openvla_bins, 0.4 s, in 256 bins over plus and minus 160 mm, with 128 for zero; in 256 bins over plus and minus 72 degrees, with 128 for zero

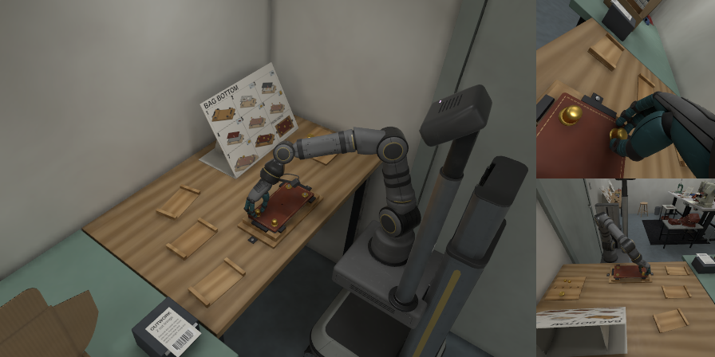R -32 106 1339, 0 75 66, -84 36 -41, 17, tips 12 24 104, 20 55 105, 4 53 105. Base. Camera 1006, 1 -76 -65

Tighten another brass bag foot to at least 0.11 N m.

128 128 128 128 70 78 59 128 127 128 128 128 128 129 130 128 128 128 128
